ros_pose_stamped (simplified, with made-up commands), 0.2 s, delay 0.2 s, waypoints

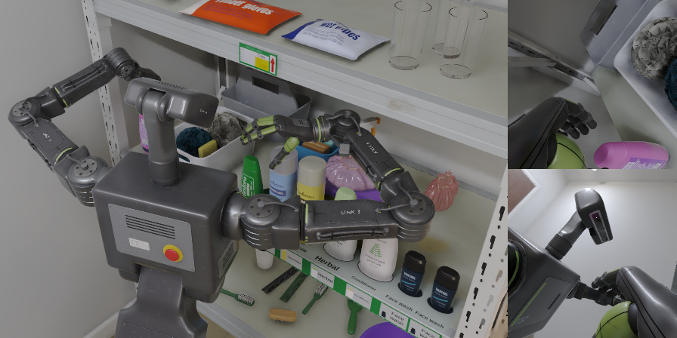R 229 -145 308, -37 67 -64, -32 55 77, 93, tips 15 -7 125, 21 101 126, 4 101 126, -12 100 122, -27 101 104. L 537 347 208, 15 26 -95, -94 33 -6, 54, tips 15 -12 125, 21 -82 125, 4 -81 125, -13 -82 122, -28 -85 109. Base. Camera -838 -528 1065, 76 29 -58, 35 -94 -1
right_pose: {position: {x: 0.2294, y: -0.1452, z: 0.3077}, orientation: {x: 0.230, y: -0.875, z: -0.412, w: 0.104}}
right_gripper: {position: 0.0925}
right_thumb: {thumb_x: 0.0150, thumb_y: -0.0068, thumb_z: 0.1246}
right_index: {index_x: 0.0211, index_y: 0.1009, index_z: 0.1255}
right_middle: {middle_x: 0.0040, middle_y: 0.1007, middle_z: 0.1257}
right_ring: {ring_x: -0.0123, ring_y: 0.1004, ring_z: 0.1220}
right_little: {little_x: -0.0274, little_y: 0.1008, little_z: 0.1042}
left_pose: {position: {x: 0.5365, y: 0.3472, z: 0.2077}, orientation: {x: -0.575, y: 0.804, z: 0.062, w: 0.138}}
left_gripper: {position: 0.0543}
left_thumb: {thumb_x: 0.0147, thumb_y: -0.0122, thumb_z: 0.1245}
left_index: {index_x: 0.0208, index_y: -0.0818, index_z: 0.1251}
left_middle: {middle_x: 0.0038, middle_y: -0.0812, middle_z: 0.1251}
left_ring: {ring_x: -0.0128, ring_y: -0.0823, ring_z: 0.1217}
left_little: {little_x: -0.0276, little_y: -0.0846, little_z: 0.1093}
base: {forward: 0.0000, left: 0.0000, turn_left: 0.000}

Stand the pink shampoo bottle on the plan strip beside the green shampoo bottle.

right_pose: {position: {x: 0.2293, y: -0.1445, z: 0.3078}, orientation: {x: 0.230, y: -0.875, z: -0.413, w: 0.103}}
right_gripper: {position: 0.0924}
right_thumb: {thumb_x: 0.0152, thumb_y: -0.0059, thumb_z: 0.1249}
right_middle: {middle_x: 0.0040, middle_y: 0.1008, middle_z: 0.1256}
right_ring: {ring_x: -0.0123, ring_y: 0.1005, ring_z: 0.1219}
right_little: {little_x: -0.0274, little_y: 0.1009, little_z: 0.1042}
left_pose: {position: {x: 0.5315, y: 0.3452, z: 0.2046}, orientation: {x: -0.580, y: 0.803, z: 0.079, w: 0.109}}
left_gripper: {position: 0.0546}
left_thumb: {thumb_x: 0.0148, thumb_y: -0.0116, thumb_z: 0.1239}
left_index: {index_x: 0.0208, index_y: -0.0820, index_z: 0.1251}
left_middle: {middle_x: 0.0039, middle_y: -0.0814, middle_z: 0.1251}
left_ring: {ring_x: -0.0128, ring_y: -0.0821, ring_z: 0.1217}
left_little: {little_x: -0.0279, little_y: -0.0854, little_z: 0.1090}
base: {forward: -0.0005, left: -0.0002, turn_left: 0.000}
